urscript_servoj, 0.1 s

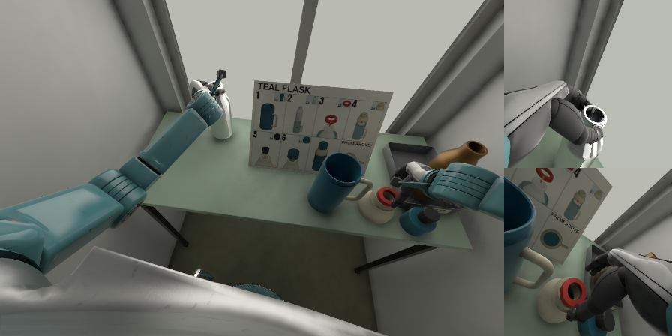R joints 78 60 -100 110 31 -60 86, 502 -307 132, 0 0 -100, 97 -24 0, 81, tips 15 -1 125, 24 94 126, 7 95 126. L joints 39 20 -29 81 -23 -62 131, 694 296 221, 85 -20 -49, -23 -97 0, 43, tips 15 -19 124, 21 -76 125, 4 -77 125. Torso joints 319. Camera 133 18 643, 55 14 -83, 25 -97 0
servoj([1.3602, 1.0514, -1.7492, 1.9188, 0.5449, -1.0461, 1.4980]) # right
rq_move(41) # right
set_thumb([0.015, -0.001, 0.125]) # right
set_index([0.024, 0.094, 0.126]) # right
set_middle([0.007, 0.095, 0.126]) # right
servoj([0.6891, 0.3519, -0.4996, 1.4198, -0.4009, -1.0779, 2.2931]) # left
rq_move(142) # left
set_thumb([0.015, -0.019, 0.124]) # left
set_index([0.021, -0.076, 0.125]) # left
set_middle([0.004, -0.077, 0.125]) # left
set_torso([0.319])

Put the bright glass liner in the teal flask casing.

servoj([1.3601, 1.0530, -1.7493, 1.9209, 0.5438, -1.0462, 1.4987]) # right
set_middle([0.006, 0.095, 0.126]) # right
servoj([0.7004, 0.3684, -0.4870, 1.4727, -0.3552, -1.1074, 2.2399]) # left
rq_move(181) # left
set_thumb([0.020, -0.065, 0.105]) # left
set_index([0.020, -0.043, 0.115]) # left
set_middle([0.004, -0.057, 0.119]) # left
